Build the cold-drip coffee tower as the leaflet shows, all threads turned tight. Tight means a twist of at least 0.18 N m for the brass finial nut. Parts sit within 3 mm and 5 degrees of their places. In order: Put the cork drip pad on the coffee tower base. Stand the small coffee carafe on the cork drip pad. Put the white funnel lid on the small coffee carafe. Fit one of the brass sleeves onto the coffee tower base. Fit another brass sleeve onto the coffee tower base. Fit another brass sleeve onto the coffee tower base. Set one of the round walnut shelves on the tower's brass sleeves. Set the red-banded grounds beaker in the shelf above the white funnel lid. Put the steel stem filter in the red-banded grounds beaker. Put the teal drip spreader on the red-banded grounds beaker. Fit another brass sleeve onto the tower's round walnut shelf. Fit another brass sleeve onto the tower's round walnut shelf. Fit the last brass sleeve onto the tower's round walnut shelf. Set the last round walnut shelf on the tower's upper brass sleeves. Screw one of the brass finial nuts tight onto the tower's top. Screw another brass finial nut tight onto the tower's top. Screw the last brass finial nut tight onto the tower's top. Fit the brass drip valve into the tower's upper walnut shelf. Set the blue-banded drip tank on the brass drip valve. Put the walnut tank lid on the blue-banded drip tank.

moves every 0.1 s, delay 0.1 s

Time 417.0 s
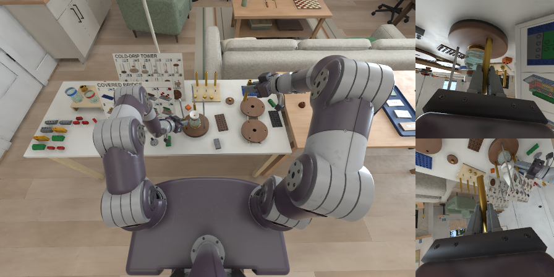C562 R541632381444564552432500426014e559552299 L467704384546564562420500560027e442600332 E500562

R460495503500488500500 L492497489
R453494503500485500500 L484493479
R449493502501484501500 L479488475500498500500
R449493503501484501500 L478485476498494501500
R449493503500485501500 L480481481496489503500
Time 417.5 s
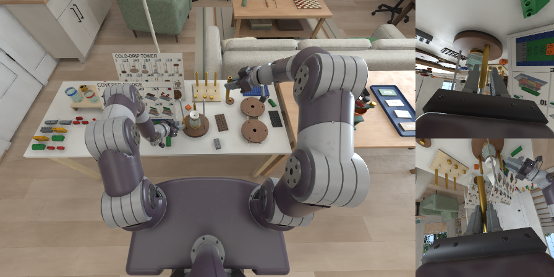C562 R519630382433565537452500413014e554553303 L460701375544564563418500558027e438596329 E500562

R451494503500486500500 L484479487494485503500
R456495503501487501500 L486478489493484503500
R463497502501488501500 L486478490493483503500
R476504501 L486478490493483503500
R488510500500497500500 L486477490493482503500
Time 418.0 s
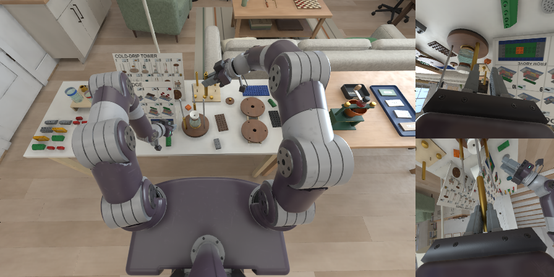C562 R496629384426565520474500403014e545557312 L452690368523573564406500533027e439580324 E500562

R496507499 L486477490493482502500
L487477490493483502500
L487477490493483501500
L487477489492483500500
L487477488491484500500
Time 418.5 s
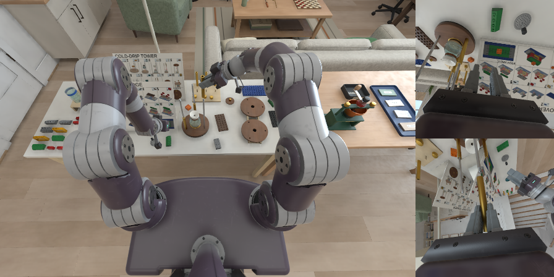C562 R494631385426565519475500403014e543560314 L444678363501582558400500502027e445565317 E500562

L487477488489487500500
L488476487485491499500
L487474485483494498500
L487474485482495497500
L487473485481495497500
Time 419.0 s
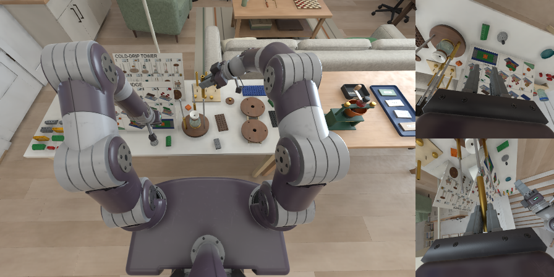C562 R494631385426565519475500403014e543560314 L436665355494595532402500483027e446548305 E500562

L488472485482497496500
L487472484483499497500
L488472485484502497500
L489474486486504498500
L493483491491504499500
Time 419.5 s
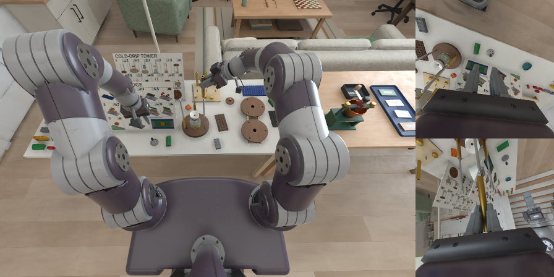C562 R494631385426565519475500403014e543560314 L430651347500600503401500483027e443542300 E500562

hold
L500498499
hold
hold
R501502497501500501500
R501504496
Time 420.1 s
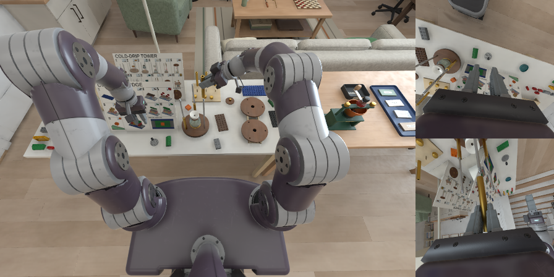C562 R494631385426565519475500403014e543560314 L429649346500600500401500485027e443542300 E500562

R501505497501500500500
R501504498
R500504498
R500503499
R501503499
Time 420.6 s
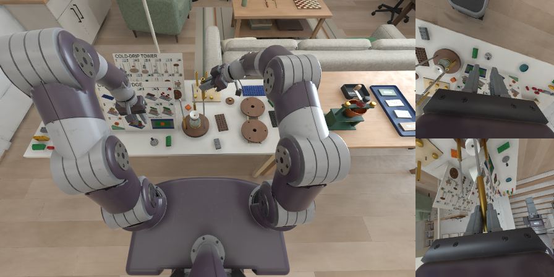C562 R494634384426564520475501403014e543561314 L429649346500600500401500485027e443542300 E500562

R501503499
R501502499
hold
hold
hold
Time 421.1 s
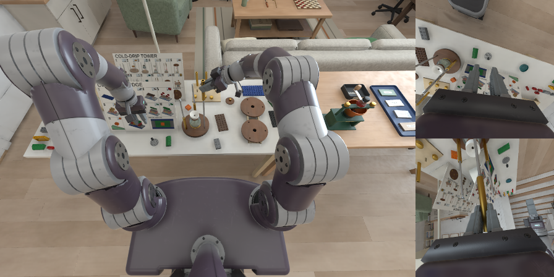C562 R494636384426564520475501403014e543562315 L429649346500600500401500485027e443542300 E500562

R500508498
R500519498
R500528499
R501535499
R500540499
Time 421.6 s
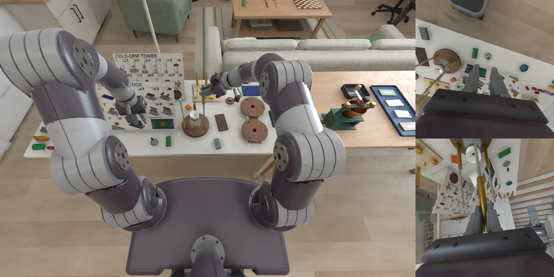C562 R494646384426564520475501403015e543566317 L429649346500600500401500485027e443542300 E500562

R500541499
R500541499
R500542499
R500541499
R500541499
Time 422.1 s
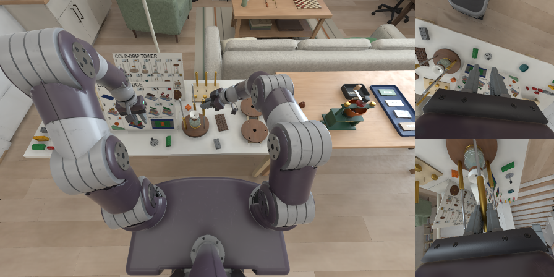C562 R493671384425564519475501403015e542585325 L429649346500600500401500485027e443542300 E500562

R500542498
R499542499
R499541499
R499540499
R499535499
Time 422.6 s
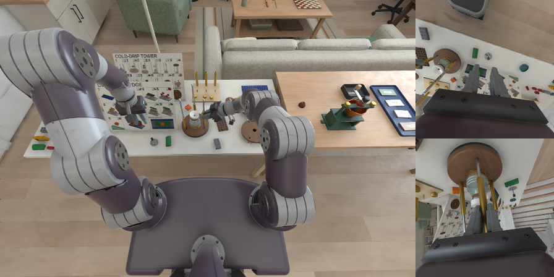C562 R493691384426564520475501403015e541600328 L429649346500600500401500485027e442542300 E500562

R499528499
R500519499
R500511499
R500504499
hold
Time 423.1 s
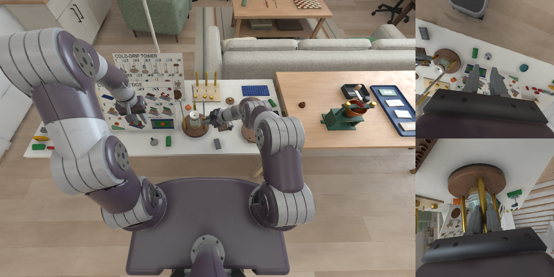C562 R493703384426564520475501403015e541613329 L429649346500600500401500485027e443542299 E500562

hold
R500500499500500500511
hold
hold
R500499499
R502498498
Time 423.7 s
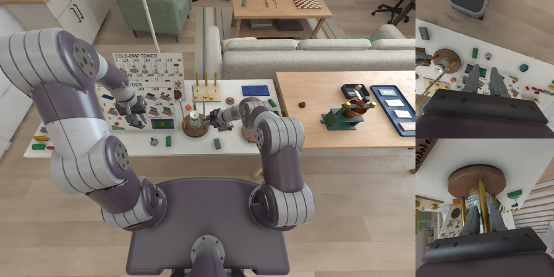C562 R493704384426564520475501403026e541613329 L429649346500600500401500485027e443542300 E500562

R513496495
R527494492
R539495491500501500500e523488501 Le500501501
R546498490500502499500
R550502490499504499500
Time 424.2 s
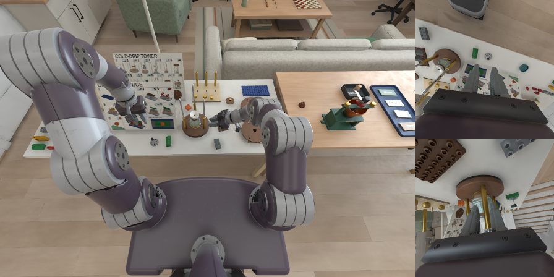C562 R506702381426564521474501404026e547609329 L429649346500600500401500485027e443542300 E500562

R553507490499506498500
R555509491499508498500
R555509492499509497500
R554510492499509497500
R554510492499508498500
